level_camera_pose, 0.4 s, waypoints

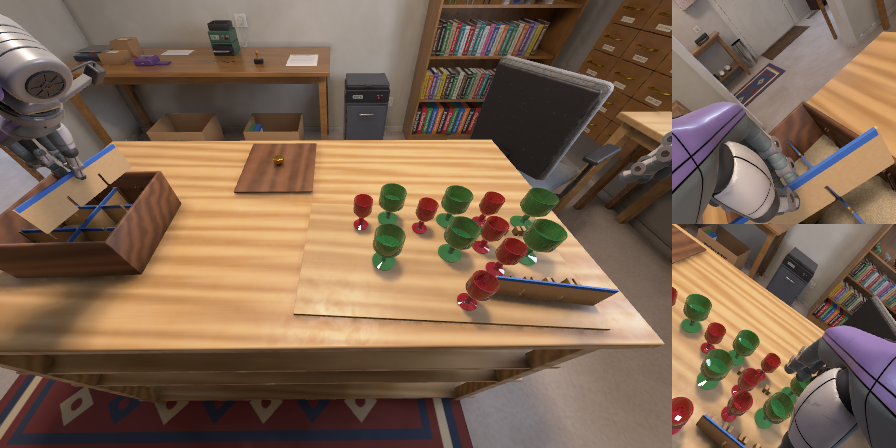R 340 166 169, 0 100 0, 0 0 100, 96, tips 15 -12 123, 21 106 124, 4 106 125, -13 107 122. L -490 275 380, -6 100 1, 97 6 -22, 0, tips 15 -40 124, 24 -54 125, 6 -54 126, -10 -37 62. Base. Head 0 48. Camera 457, 0 74 67, 100 0 0
R585542292500600500500500600096t500500500i500500500m500500500r500500500 L378569345494600501597506478000t500500500i500500500m500500500r500500500 B500500500 E500500

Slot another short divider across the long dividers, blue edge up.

L378576345492600501598508482000t501491497i499505499m499504498
